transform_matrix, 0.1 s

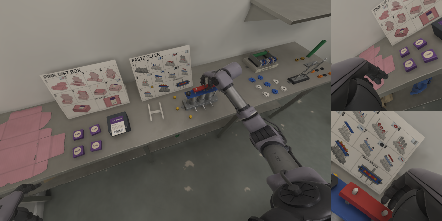R 547 -561 166, 1 1 -100, 97 -23 1, 33, tips 16 21 124, 22 69 126, 5 69 125, -12 42 57, -28 40 52. L 443 359 216, 0 0 -100, -100 0 0, 96, tips 15 12 123, 26 -105 124, 5 -106 125, -16 -106 122, -40 -102 103. Base. Head -34 58. Camera 217 -39 775, 44 -30 -85, -56 -83 0
right matrix: 0.226 0.974 0.008 0.547 0.974 -0.226 0.010 -0.561 0.011 0.006 -1.000 0.166; gripper: 0.033; thumb: 0.016 0.021 0.124; index: 0.022 0.069 0.126; middle: 0.005 0.069 0.125; ring: -0.012 0.042 0.057; little: -0.028 0.040 0.052
left matrix: 0.000 -1.000 0.000 0.443 -1.000 0.000 0.000 0.359 0.000 0.000 -1.000 0.216; gripper: 0.096; thumb: 0.015 0.012 0.123; index: 0.026 -0.105 0.124; middle: 0.005 -0.106 0.125; ring: -0.016 -0.106 0.122; little: -0.040 -0.102 0.103
base: 0.000 0.000 0.000
head: -0.592 1.010

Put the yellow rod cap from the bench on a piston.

right gripper: 0.036; thumb: 0.015 0.022 0.124; index: 0.022 0.071 0.126; middle: 0.005 0.071 0.125; ring: -0.012 0.041 0.063; little: -0.027 0.037 0.059
